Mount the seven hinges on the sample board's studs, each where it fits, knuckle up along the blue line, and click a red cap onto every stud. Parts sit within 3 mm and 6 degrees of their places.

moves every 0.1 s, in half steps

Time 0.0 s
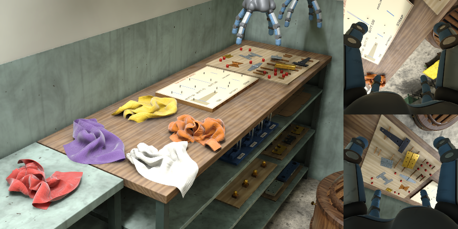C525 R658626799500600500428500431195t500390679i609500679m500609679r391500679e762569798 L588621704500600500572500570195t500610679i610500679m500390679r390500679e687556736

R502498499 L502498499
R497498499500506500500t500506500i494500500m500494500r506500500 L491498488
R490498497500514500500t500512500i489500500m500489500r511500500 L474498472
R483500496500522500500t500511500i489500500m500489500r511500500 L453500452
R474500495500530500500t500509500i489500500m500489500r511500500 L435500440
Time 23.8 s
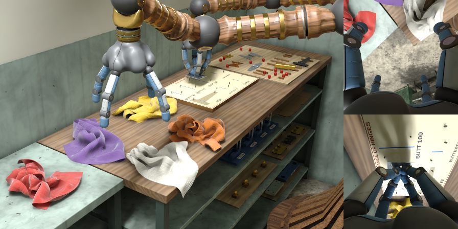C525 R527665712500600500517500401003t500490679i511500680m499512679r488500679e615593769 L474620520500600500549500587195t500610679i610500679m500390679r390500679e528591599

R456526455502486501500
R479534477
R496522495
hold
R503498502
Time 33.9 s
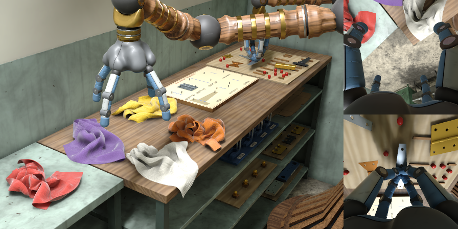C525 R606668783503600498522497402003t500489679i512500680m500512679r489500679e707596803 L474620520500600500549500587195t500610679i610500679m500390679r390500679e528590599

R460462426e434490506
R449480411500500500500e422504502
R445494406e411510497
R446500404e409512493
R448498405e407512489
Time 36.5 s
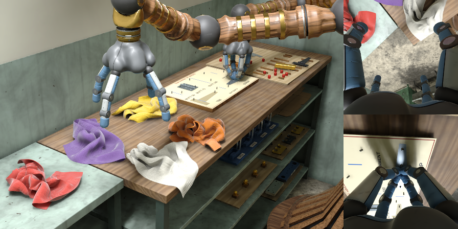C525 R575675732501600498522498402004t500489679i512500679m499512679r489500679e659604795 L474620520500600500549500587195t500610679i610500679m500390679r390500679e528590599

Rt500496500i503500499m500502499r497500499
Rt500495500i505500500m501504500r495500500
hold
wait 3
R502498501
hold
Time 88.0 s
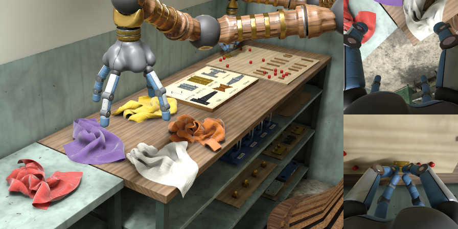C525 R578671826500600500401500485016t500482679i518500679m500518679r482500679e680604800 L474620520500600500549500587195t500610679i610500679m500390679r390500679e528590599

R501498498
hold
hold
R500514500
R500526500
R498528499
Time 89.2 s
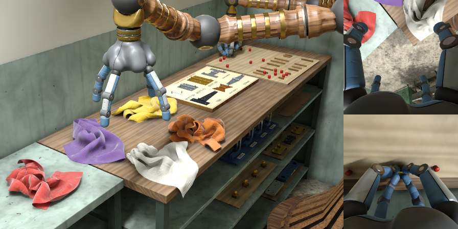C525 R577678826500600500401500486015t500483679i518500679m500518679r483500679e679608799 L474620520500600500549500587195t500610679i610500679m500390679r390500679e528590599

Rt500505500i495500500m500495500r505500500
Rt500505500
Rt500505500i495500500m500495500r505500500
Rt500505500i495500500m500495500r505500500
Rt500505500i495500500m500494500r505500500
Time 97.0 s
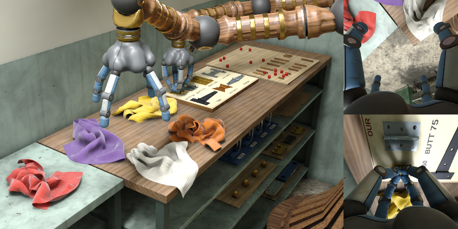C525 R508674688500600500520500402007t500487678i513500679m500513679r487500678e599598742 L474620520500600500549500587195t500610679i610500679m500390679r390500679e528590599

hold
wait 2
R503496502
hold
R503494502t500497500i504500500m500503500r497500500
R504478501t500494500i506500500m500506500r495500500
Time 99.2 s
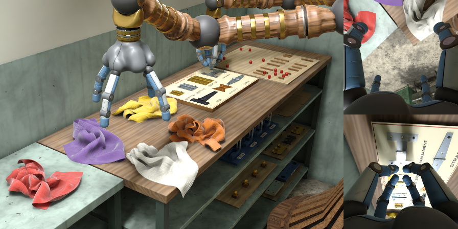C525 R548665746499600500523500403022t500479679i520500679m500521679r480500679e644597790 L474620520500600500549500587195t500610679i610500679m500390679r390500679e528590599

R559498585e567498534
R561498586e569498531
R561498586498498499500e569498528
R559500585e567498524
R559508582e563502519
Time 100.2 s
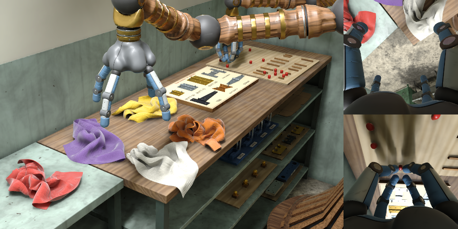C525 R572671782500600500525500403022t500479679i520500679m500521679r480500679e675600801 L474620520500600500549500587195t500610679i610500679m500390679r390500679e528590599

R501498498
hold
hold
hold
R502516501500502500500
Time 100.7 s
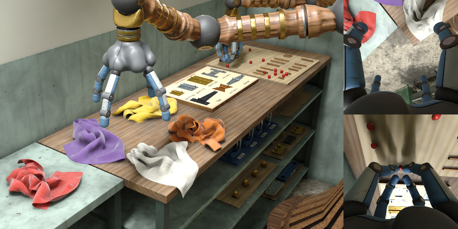C525 R572672782500600501525501403022t500479679i520500679m500521679r480500679e675600801 L474620520500600500549500587195t500610679i610500679m500390679r390500679e528590599

R503530502
R503532502
R502524501
R503514500
hold
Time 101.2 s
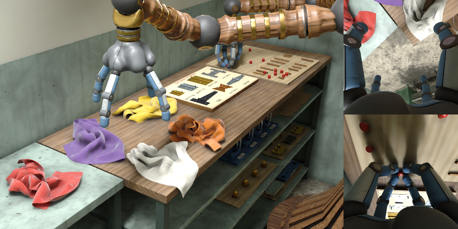C525 R572678782500600500524500403022t500479679i520500679m500521679r480500679e675604800 L474620520500600500549500587195t500610679i610500679m500390679r390500679e528590599

hold
Rt500502500i498500500m500498500r503500500
Rt500504500i496500500m500495500r505500500
Rt500504500i496500500
Rt500505500i495500500m500495500r505500500
Rt500504500i495500500m500495500r505500500
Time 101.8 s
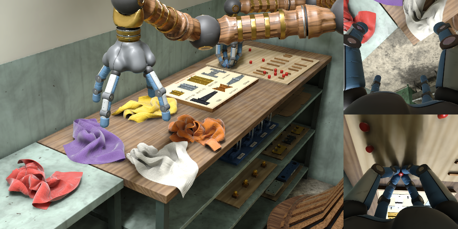C525 R572678782500600500524500403012t500484679i516500679m500516679r485500679e675604800 L474620520500600500549500587195t500610679i610500679m500390679r390500679e528590599

Rt500505500i495500500m500495500r505500500
Rt500504498i493500496m500493496r507500496
Rt500513491i480500486m500480486r520500486
Rt500521485i468500476m500468476r532500476
Rt500523484i467500475m500467475r534500475
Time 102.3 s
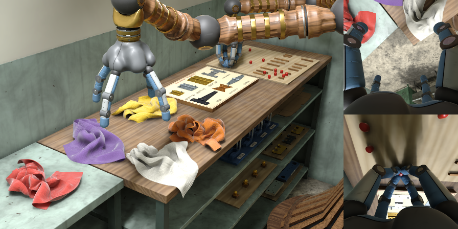C525 R572678782500600500524500403007t500486678i514500678m500513678r487500678e675604800 L474620520500600500549500587195t500610679i610500679m500390679r390500679e528590599

Rr533500475
hold
hold
R501478498r532500476e493486502
R504454495e495474506
R510438475e495472506
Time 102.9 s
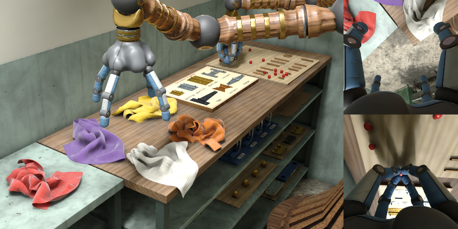C525 R572672781500600501524501403007t500487678i514500678m500513678r487500678e676601800 L474620520500600500549500587195t500610679i610500679m500390679r390500679e528590599

R518438451e496478505
R526458427e496490502
R531484414e494504498
R534498406
R532502405
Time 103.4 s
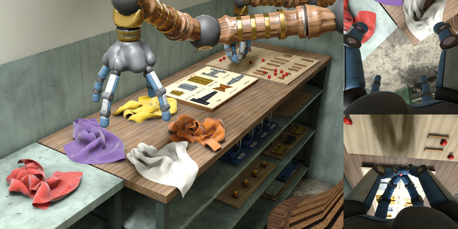C525 R580665759499600501524501403007t500487678i514500678m500513678r487500678e676599801 L474620520500600500549500587195t500610679i610500679m500390679r390500679e528590599

R532512409
R529524420
R521534448
R510534475
R505522494
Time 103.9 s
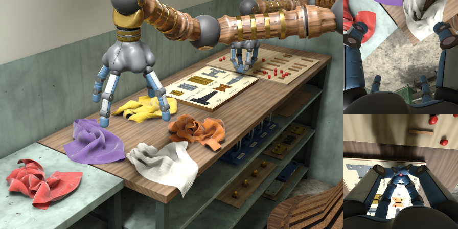C525 R585672745500600501524501403007t500487678i514500678m500513678r487500678e674606799 L474620520500600500549500587195t500610679i610500679m500390679r390500679e528590599

R503506500
hold
hold
R503504500
R502510501
R502514501
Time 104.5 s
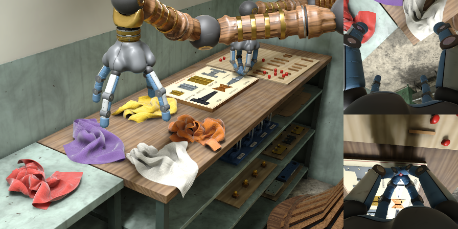C525 R585674745500600500524500403007t500487678i514500678m500513678r487500678e674607798 L474620520500600500549500587195t500610679i610500679m500390679r390500679e528590599

R503512500t500517489i475501483m500475483r525499483
R503506500t500506497i491500495m500491495r509500495
Rt500499500i501500500m500501500r499500500
R503500500t500499500i501500500m500501500r499500500
Rt500498499i501500499m500502499r499500499e496494502
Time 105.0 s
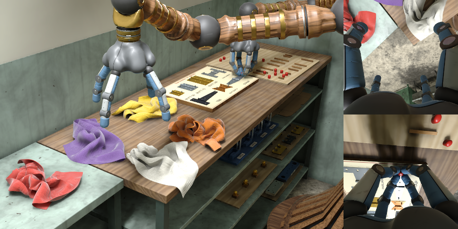C525 R585675745500600501524501403011t500484678i516500678m500515678r485500679e674608798 L474620520500600500549500587195t500610679i610500679m500390679r390500679e528590599

Rt500498499i502500499m500502499r498500499
Rt500497499i503500499m500503499r497500499
Ri503500500m500503500
Rt500499501r497500501
Rt500499501i502500501m500502501r497500501
Rt500499501m500502501
hold
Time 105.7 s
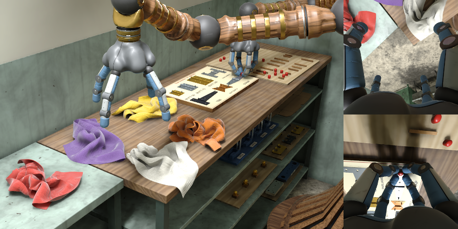C525 R585675745500600500524500403020t500480678i520500678m500520678r480500678e674607798 L474620520500600500549500587195t500610679i610500679m500390679r390500679e528591599

Rt500499501
R502496501
R503478500t500499500
R509460501
R536452502
R566454504
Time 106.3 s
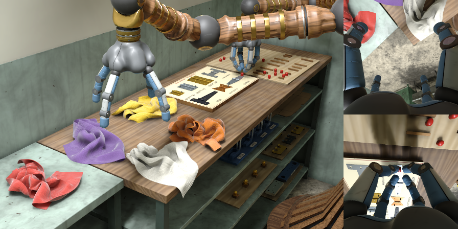C525 R588668745500600501524501403021t500479679i520500678m500520678r480500678e676604800 L474620520500600500549500587195t500610679i610500679m500390679r390500679e528591599

R591472507
R604492507498500499500
R604508507
R595518505e593504498
R568528502
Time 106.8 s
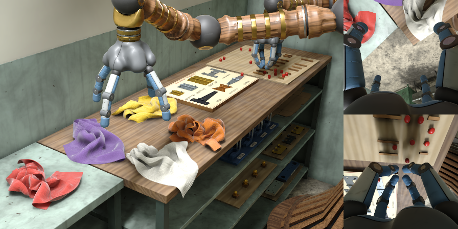C525 R613667746499600500524500403021t500479679i520500678m500520678r480500678e702604801 L474620520500600500549500587195t500610679i610500679m500390679r390500679e528590599

R536532502
R514524501
hold
hold
hold
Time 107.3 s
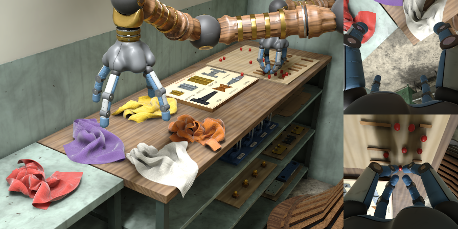C525 R618671747500600500524500403021t500479679i520500678m500520678r480500678e707606800 L474620520500600500549500587195t500610679i610500679m500390679r390500679e528590599

R502514501
R500530503
R502532501
R502526501
R501514498
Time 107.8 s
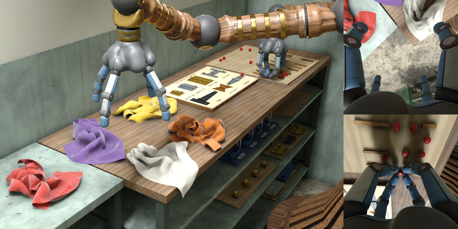C525 R618678747500600500524500403021t500479679i520500678m500520678r480500678e708609799 L474620520500600500549500587195t500610679i610500679m500390679r390500679e528590599

hold
hold
Rt500502501i499500501m500498501r502500501
Rt500504501i496500501m500496501r504500501
R502500501t500505500r505500500
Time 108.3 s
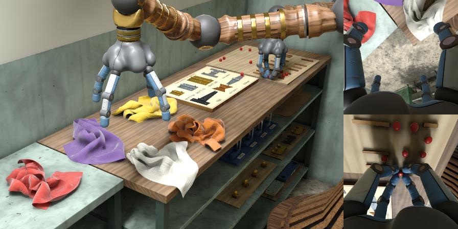C525 R618678747500600500524500403017t500482680i518500679m500518679r482500679e708609799 L474620520500600500549500587195t500610679i610500679m500390679r390500679e528590599

Rt500506500i494500500m500494500r506500500
Rt500506499i494500499m500494499r506500499
Rt500501500i494500500m500496500r506500500
Rt500509494i487500492m500486492r513500492
Rt500518488i474500482m500474482r526500482
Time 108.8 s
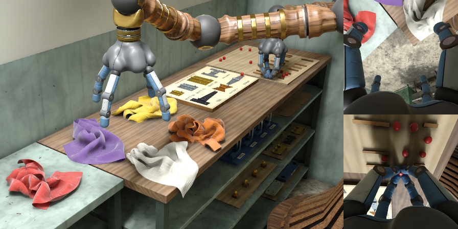C525 R617678747500600500524500403009t500486679i514499680m500514680r486500680e708609799 L474620520500600500549500587195t500610679i610500679m500390679r390500679e528590599

Rt500525483i465501472m500464472r535500472
Ri466501474m500466474r534500474
Rm499467475
Rr533499475
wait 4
R501500498
hold
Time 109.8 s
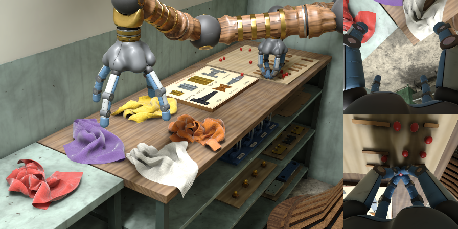C525 R617678747500600500524500403007t500487678i514499678m501513678r487500678e708609799 L474620520500600500549500587195t500610679i610500679m500390679r390500679e528590599

hold
hold
R503478500
R498454496
R479438482
R456438465
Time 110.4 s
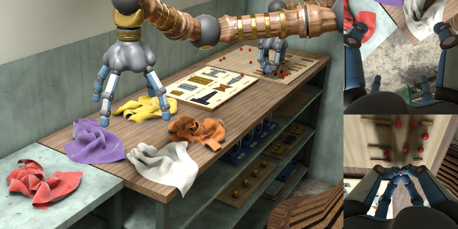C525 R616670745500600500524500403007t500487678i514499678m501513678r487500678e703606801 L474620520500600500549500587195t500610679i610500679m500390679r390500679e528590599

R436460448i467503474m498467475r533498475
R423486439
R420498434
R421500435
R421500435
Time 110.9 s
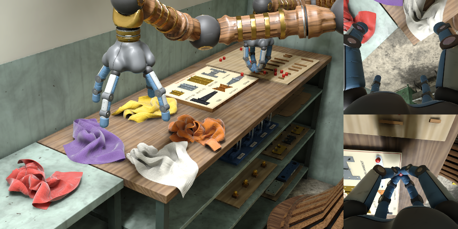C525 R595665729501600500524500403007t500487678i513499678m500513678r487500678e672606798 L474620520500600500549500587195t500610679i610500679m500390679r390500679e528590599

R422500433e390500467
R422498433e395496463
R420498437
R420500437i467502476
R422498438
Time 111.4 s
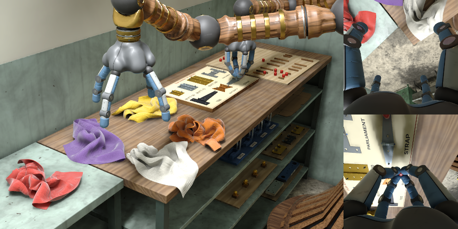C525 R572665711501600500524500403007t500487678i513499678m500513678r487500678e643606786 L474620520500600500549500587195t500610679i610500679m500390679r390500679e528591599

R422498438
R422500438e418490443
R425510440
R433522446
R456534465
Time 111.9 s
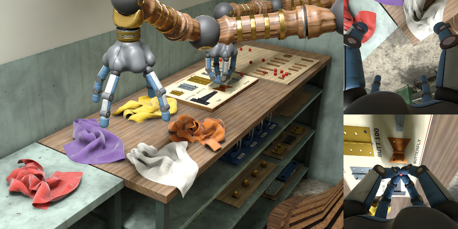C525 R551668694501600500524500403007t500487678i514499678m500513678r487500678e621605770 L474620520500600500549500587195t500610679i610500679m500390679r390500679e528591599

R481536486
R496524499
hold
hold
hold
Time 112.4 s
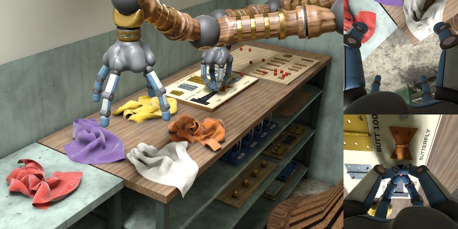C525 R548673692500600500524500403007t500487678i514499678m500513678r487500678e620608768 L474620520500600500549500587195t500610679i610500679m500390679r390500679e528590599

R504504501
R503508502
R503510502
R503510502t500518489i474501483m498474483r526498482
R503508500t500506497i491501495m499491495r509500495
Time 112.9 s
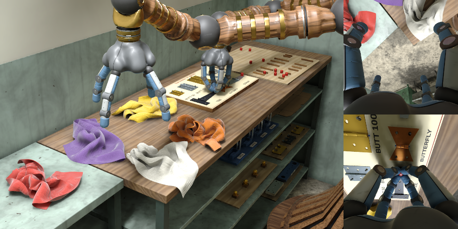C525 R548675692500600500524500403007t500487678i514499678m500513678r487500678e620609768 L474620520500600500549500587195t500610679i610500679m500390679r390500679e528590599

Rt500499500i501500500m500501500r499500500
Rt500499500i501500500m500501500r499500500
R503500500t500499499i501500499m500502499r499500499
Rt500498499i502500499m500502499r498500499
Rt500496500i504501500m500505500r495500500
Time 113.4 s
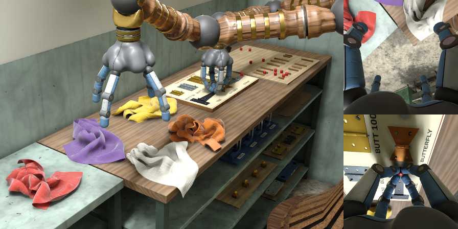C525 R548675692500600500524500403013t500483678i517499678m500516678r484500678e620609768 L474620520500600500549500587195t500610679i610500679m500390679r390500679e528590599

Rt500495500i505501500r494500500
Rr496500501
Ri502500500
hold
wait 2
R503478502
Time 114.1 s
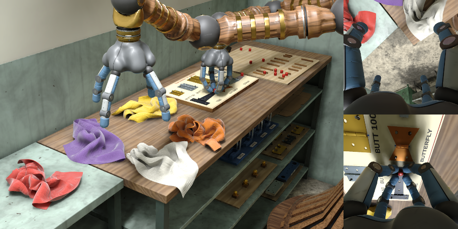C525 R549675692500600500524500403022t500479678i521500678m500520679r479500679e620609768 L474620520500600500549500587195t500610679i610500679m500390679r390500679e528590599

R508458506i500500501e497476508
R526450522e514476525
R551454539e537486542
R570472556e559496555
R580490566e574502559
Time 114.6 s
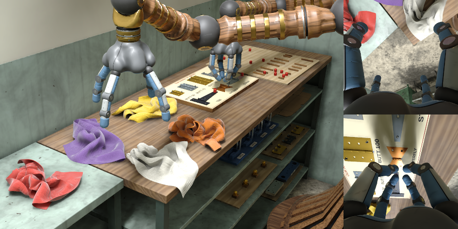C525 R560665702499600500524500403022t500479678i521500679m500520679r479500679e628605777 L474620520500600500549500587195t500610679i610500679m500390679r390500679e528590599

R584498568e582508557
R582500567e586508552
R582500567e588506549
R583500566e593504546
R585500567e598502542
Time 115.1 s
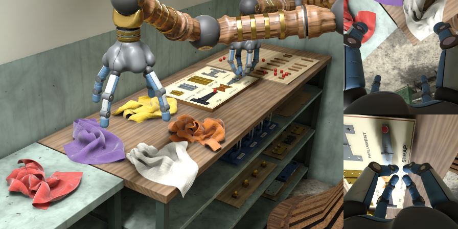C525 R582665720499600500524500403022t500479678i521500679m500520679r479500679e654606792 L474620520500600500549500587195t500610679i610500679m500390679r390500679e528590599

R584500569e602500537
R584502569e604494534
R582500567e608492529
R582500567
R582498567
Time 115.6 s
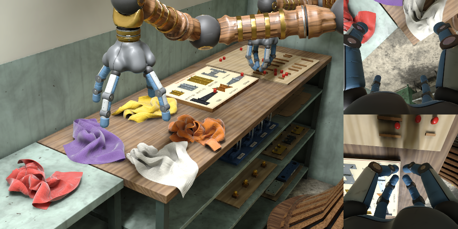C525 R604665738499600500524500403022t500479678i521500679m500520679r479500679e685605800 L474620520500600500549500587195t500610679i610500679m500390679r390500679e528590599

R582498567
R582502567
R580508563
R574516559
R551526542
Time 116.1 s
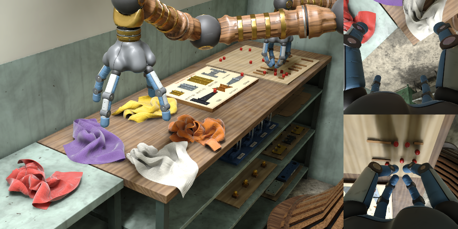C525 R625667755500600500524500403022t500479678i521500679m500520679r479500679e718603800 L474620520500600500549500587195t500610679i610500679m500390679r390500679e528590599

R526532522
R510522507
hold
R501500498
hold
